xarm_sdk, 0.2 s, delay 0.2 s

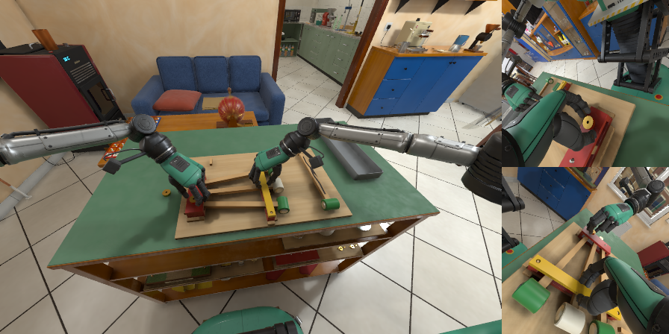R 491 -113 55, 0 5 -100, -1 100 5, 18, tips 15 30 124, 24 63 125, 6 63 125, -10 43 56, -22 42 51. L 450 109 71, -2 -2 -100, 54 84 -3, 33, tips 16 -23 124, 24 -71 125, 6 -71 125, -10 -42 58, -22 -41 54. Base. Head -8 37. Camera 146 -12 484, 70 -11 -71, -14 -99 2
right.set_servo_cartesian([490.9, -113.4, 55.4, 176.9, 0.0, -179.6])
right.set_gripper_position(158)
right.move_thumb(14.7, 30.1, 124.0)
right.move_index(24.1, 62.6, 125.4)
right.move_middle(6.1, 63.3, 125.0)
right.move_ring(-10.1, 43.4, 55.7)
right.move_little(-22.1, 42.2, 50.7)
left.set_servo_cartesian([450.1, 109.1, 71.3, -178.4, -0.2, 147.6])
left.set_gripper_position(292)
left.move_thumb(15.8, -23.1, 124.3)
left.move_index(24.0, -70.9, 125.1)
left.move_middle(5.7, -71.3, 124.9)
left.move_ring(-9.7, -42.2, 58.1)
left.move_little(-22.1, -40.7, 53.5)
base.move(0.0, 0.0, 0.0)
head.move(-8.1, 37.0)

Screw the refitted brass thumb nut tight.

right.set_servo_cartesian([491.3, -113.9, 54.1, 176.8, 0.1, -179.5])
right.set_gripper_position(29)
right.move_thumb(15.0, 38.6, 121.9)
right.move_index(23.2, 56.5, 123.6)
right.move_middle(5.9, 60.5, 124.1)
right.move_ring(-10.2, 43.7, 55.6)
right.move_little(-21.4, 41.3, 51.5)
left.set_servo_cartesian([448.5, 108.6, 72.3, -177.9, 0.1, 193.0])
left.set_gripper_position(320)
left.move_thumb(15.5, -21.9, 124.3)
left.move_index(24.0, -71.6, 125.1)
left.move_middle(6.7, -72.7, 124.9)
left.move_ring(-9.7, -41.3, 63.8)
left.move_little(-21.8, -40.1, 57.7)
base.move(-0.1, 0.1, 0.0)
